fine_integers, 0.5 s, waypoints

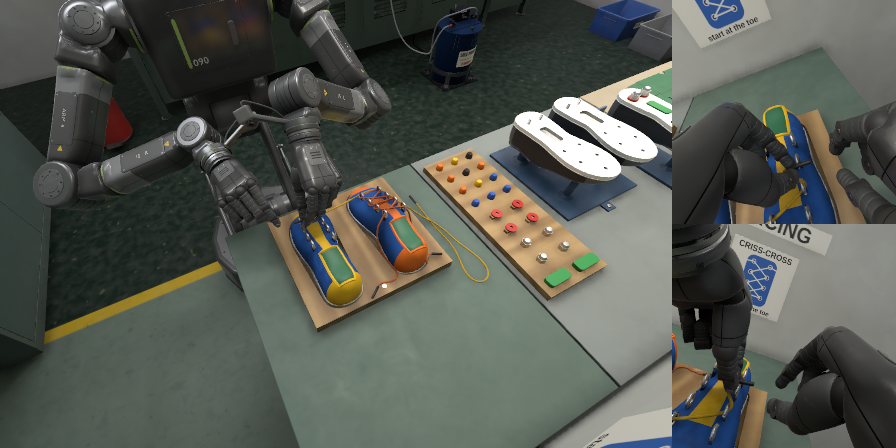R 535 -39 127, 63 32 -71, 77 -9 64, 4, tips 15 33 125, 15 60 126, 7 44 69, -10 40 61, -22 40 56. L 552 17 118, 18 -29 -94, -98 -13 -14, 0, tips 15 -39 124, 16 -55 125, 7 -44 65, -10 -41 58, -22 -41 53. Base. Camera 934 -85 604, -56 24 -80, 44 90 -4
53534,-3918,12744,18772,19374,10505,400,1459,3289,12485,1546,6024,12582,664,4356,6947,-986,3983,6058,-2188,3958,5582,55214,1670,11828,22334,-19973,5047,0,1512,-3874,12383,1632,-5460,12516,671,-4397,6540,-1038,-4148,5827,-2169,-4127,5273,0,0,0

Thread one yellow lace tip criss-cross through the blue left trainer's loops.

54388,-1813,12628,17950,20413,11329,434,1473,3239,12486,1505,6138,12593,665,4330,7316,-982,3983,6573,-2122,3912,5929,55871,7663,13375,23117,-20096,5238,0,1593,-4468,12196,1711,-4944,12297,666,-4391,6519,-1055,-4167,5816,-2110,-4040,5326,11,51,2
